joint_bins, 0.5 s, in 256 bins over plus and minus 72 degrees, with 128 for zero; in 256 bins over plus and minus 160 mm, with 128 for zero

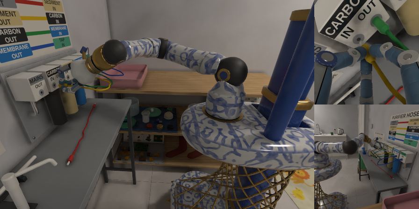R joints 44 82 98 115 41 -84 63, 675 52 1012, 86 -14 -50, -51 -24 -82, 7, tips 0 -8 144, 12 6 146, -12 6 146. Torso joints 495. Base. Camera 297 602 1226, 5 -89 -46, -100 -6 1

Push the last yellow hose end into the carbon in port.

127 128 127 123 128 131 126 0 128 128 128 128 128 128 128 128 128 128 128 128 128
